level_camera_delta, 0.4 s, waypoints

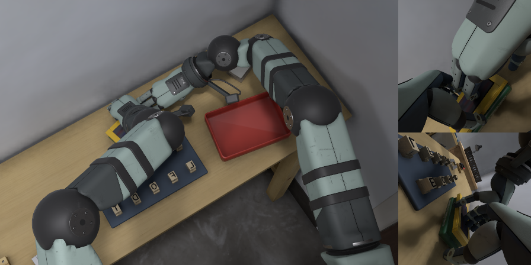R -89 1068 456, -43 90 5, -74 -32 -58, 56, tips 12 6 105, 16 78 104, 3 73 104, -10 72 102. L -135 1065 423, 0 100 1, 65 0 -76, 50, tips 14 -8 106, 17 -72 108, 3 -70 106, -11 -69 102. Base. Camera 1883, 0 94 35, 100 0 0

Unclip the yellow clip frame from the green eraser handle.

R499505500501500496484t501500500i503487501m500499501r500500500 L500489501500500500486t499460488i500517499m501526492r500504500 B500500500
